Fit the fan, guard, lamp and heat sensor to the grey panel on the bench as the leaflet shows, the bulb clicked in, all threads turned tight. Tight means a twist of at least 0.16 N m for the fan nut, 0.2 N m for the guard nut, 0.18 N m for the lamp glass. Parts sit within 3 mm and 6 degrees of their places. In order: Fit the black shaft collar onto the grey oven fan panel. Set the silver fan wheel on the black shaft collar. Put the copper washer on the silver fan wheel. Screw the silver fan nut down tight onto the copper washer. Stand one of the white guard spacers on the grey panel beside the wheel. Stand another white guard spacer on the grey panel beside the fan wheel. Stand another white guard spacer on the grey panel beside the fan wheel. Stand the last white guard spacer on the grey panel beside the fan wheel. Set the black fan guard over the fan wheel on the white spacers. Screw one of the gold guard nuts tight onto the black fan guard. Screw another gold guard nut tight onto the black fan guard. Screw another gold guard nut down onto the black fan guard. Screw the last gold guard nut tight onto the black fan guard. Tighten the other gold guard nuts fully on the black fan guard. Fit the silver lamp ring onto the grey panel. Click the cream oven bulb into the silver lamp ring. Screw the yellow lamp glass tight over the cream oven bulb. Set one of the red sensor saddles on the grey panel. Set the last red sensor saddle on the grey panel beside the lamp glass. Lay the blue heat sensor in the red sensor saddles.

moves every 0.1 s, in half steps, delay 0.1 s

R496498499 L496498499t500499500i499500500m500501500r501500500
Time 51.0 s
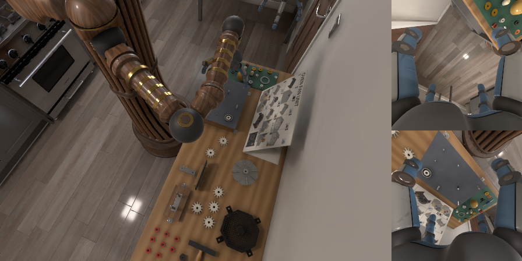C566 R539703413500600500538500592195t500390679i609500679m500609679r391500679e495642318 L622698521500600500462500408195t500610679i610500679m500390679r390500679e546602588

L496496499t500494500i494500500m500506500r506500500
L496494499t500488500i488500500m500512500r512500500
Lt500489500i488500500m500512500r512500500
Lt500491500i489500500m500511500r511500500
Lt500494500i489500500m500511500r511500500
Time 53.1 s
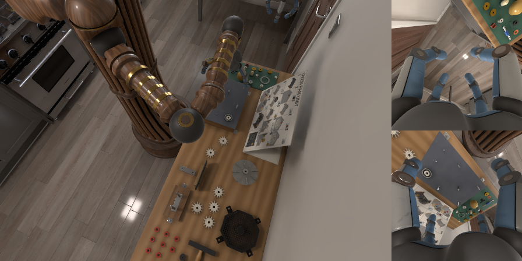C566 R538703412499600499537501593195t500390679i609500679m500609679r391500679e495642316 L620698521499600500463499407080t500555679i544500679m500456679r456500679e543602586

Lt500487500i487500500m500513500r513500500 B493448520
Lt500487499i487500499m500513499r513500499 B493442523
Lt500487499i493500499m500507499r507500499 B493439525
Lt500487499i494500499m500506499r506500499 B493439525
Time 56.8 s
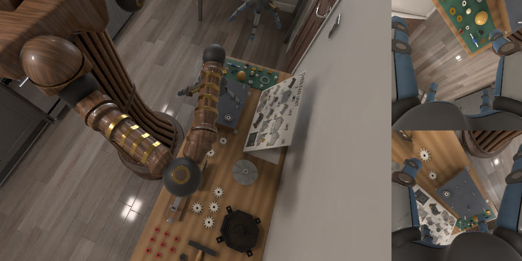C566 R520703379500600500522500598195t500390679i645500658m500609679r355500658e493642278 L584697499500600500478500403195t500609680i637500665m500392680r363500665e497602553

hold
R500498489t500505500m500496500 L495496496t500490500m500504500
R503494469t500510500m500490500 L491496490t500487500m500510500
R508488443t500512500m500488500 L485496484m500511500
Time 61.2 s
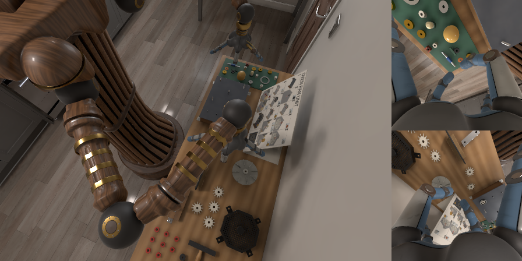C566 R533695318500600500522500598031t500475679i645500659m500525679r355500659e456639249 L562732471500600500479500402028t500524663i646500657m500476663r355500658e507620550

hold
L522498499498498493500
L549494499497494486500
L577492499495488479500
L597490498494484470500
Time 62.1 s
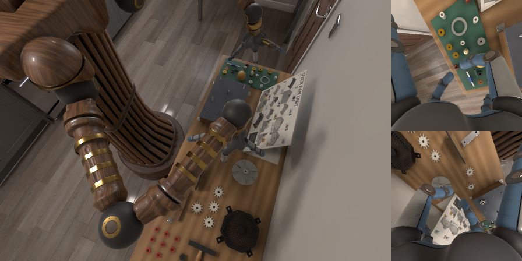C566 R533695318500600500522500598031t500475679i645500659m500525679r355500659e456639249 L594731470531595499496500400028t500524663i646500657m500476663r355500658e511625547

L522534499499494485500
R497498501 L506524500
L498516499
hold
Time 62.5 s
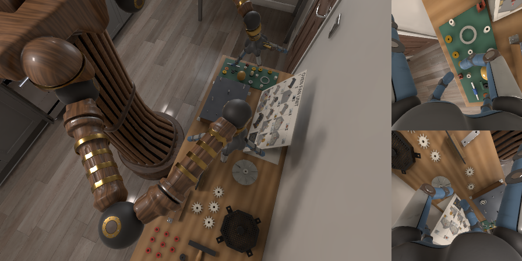C566 R533695318500600500522500598031t500475679i645500659m500525679r355500659e456639249 L597737470537593499498500400028t500524663i646500657m500476663r355500658e512631547

hold
hold
L500518500
L501536498
L501546496
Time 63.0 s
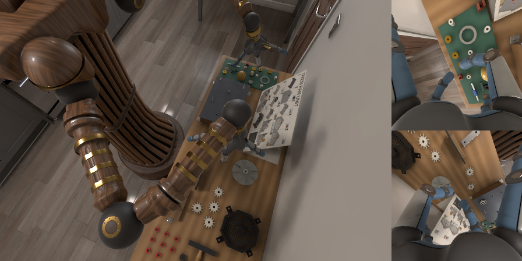C566 R533695318500600500522500598031t500475679i645500659m500525679r355500659e456639249 L598739470537593499498500400028t500524663i646500657m500476663r355500658e512632547

L499544497
L498532499
L496520499
L497508501r502500501
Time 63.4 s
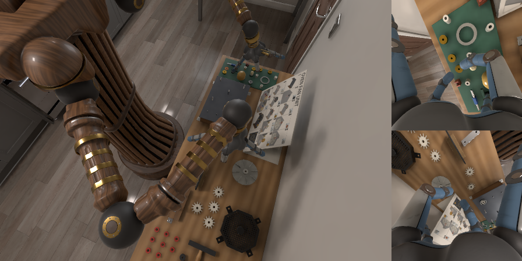C566 R533695318500600500522500598031t500475679i645500659m500525679r355500659e456639249 L598748470537593499498500400028t500524663i646500657m500476663r355500658e513638545

L497504501r502500501
L498504499r502500502
Lr503500503
L496502494
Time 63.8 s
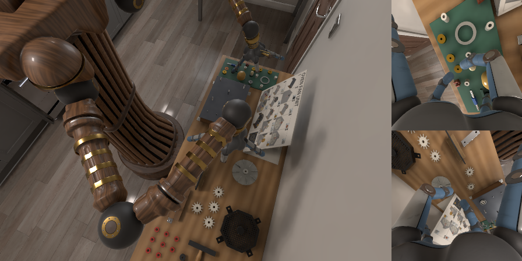C566 R533695318500600500522500598031t500475679i645500659m500525679r355500659e456639249 L598749470535594499498500400028t500524663i646500657m500476663r356500659e514639544

L488502487500498494500r501500500
L485502482
L482502480r500503499
L480504480r495505495
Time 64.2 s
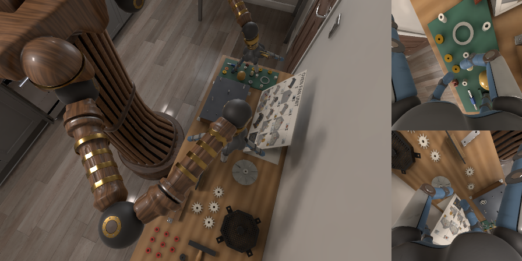C566 R533695318500600500522500598031t500475679i645500659m500525679r355500659e456639249 L596749467535594500498500400028t500524663i646500657m500476663r359496662e515638544

L481504482r494505494
L482504485r493503493
L480498486r493500494
L479496488r494499495
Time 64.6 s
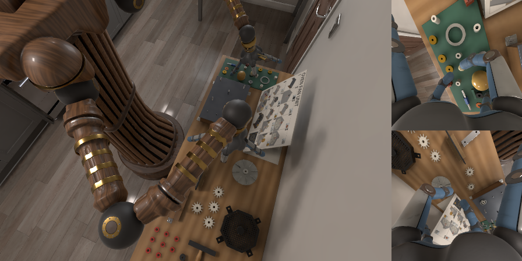C566 R533695318500600500522500598031t500475679i645500659m500525679r355500659e456639249 L592750463537593500499500400028t500524663i646500657m500476663r358502661e515640544

L477498487r494498495
L479500488r499499499
L478498490
L477498493
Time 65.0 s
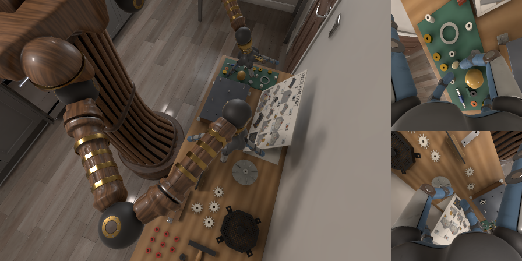C566 R533695318500600500522500598031t500475679i645500659m500525679r355500659e456639249 L588750461538593499499500400028t500524663i646500657m500476663r354500657e514641544

L477498498
L477498500r498500498
L475498504
L474498505
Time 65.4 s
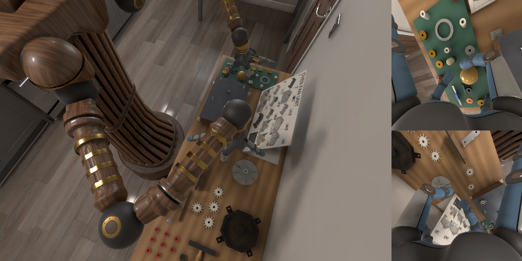C566 R533695318500600500522500598031t500475679i645500659m500525679r355500659e456639249 L583750460538593500499500400028t500524663i646500657m500476663r356500659e513641546

L477498511
L478500513
L479500511
L487498506
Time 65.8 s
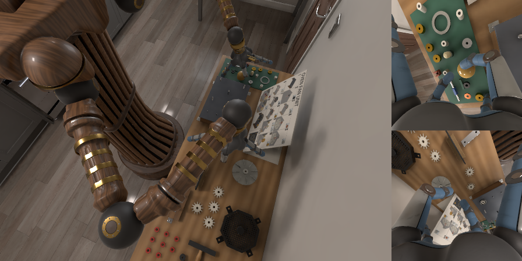C566 R533695318500600500522500598031t500475679i645500659m500525679r355500659e456639249 L579750462538593499499500400028t500524663i646500657m500476663r356500660e510641548

L495496502
L497484501
L498474499
L498480499
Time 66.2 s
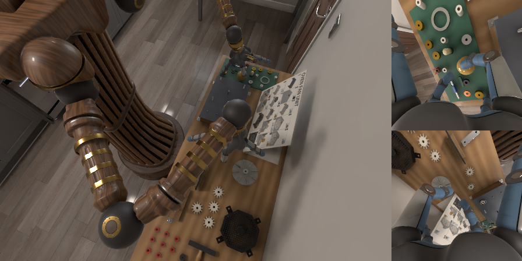C566 R533695318500600500522500598031t500475679i645500659m500525679r355500659e456639249 L578748463538593499499500400028t500524663i646500657m500476663r356500660e509639549

hold
hold
L498498499
L500494500
L513482505
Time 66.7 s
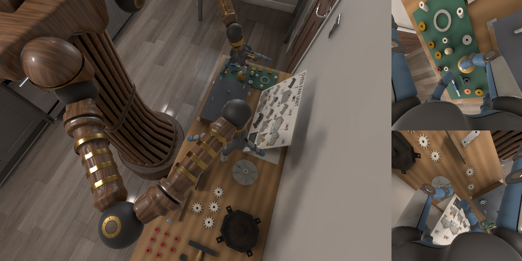C566 R533695318500600500522500598031t500475679i645500659m500525679r355500659e456639249 L578746463537593499499500400028t500524663i646500657m500476663r356500660e509638549

L531472514
L557478524
L579494529
L573512527
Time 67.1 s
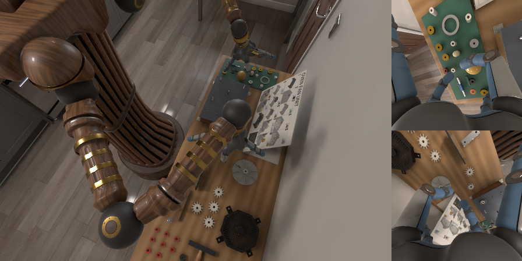C566 R533695318500600500522500598031t500475679i645500659m500525679r355500659e456639249 L587742467537593500499500400028t500524663i646500657m500476663r356500660e511634548

L550526521500502500500
L522530510
L502524501
L496512500
